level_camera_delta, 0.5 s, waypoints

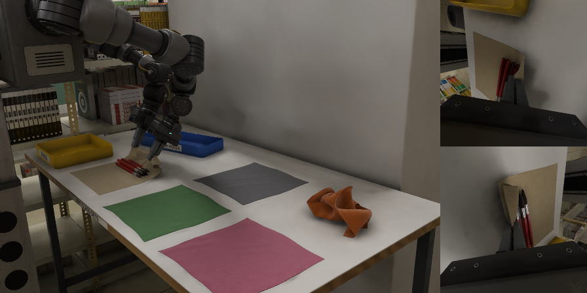R -257 467 1436, -52 82 -24, -66 -56 -50, 3. L -332 448 1545, -37 83 -41, 67 55 50, 2. Base. Camera 514, -1 29 96, 100 4 0

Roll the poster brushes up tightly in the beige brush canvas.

R505484503501500498501 L500500500500500500501
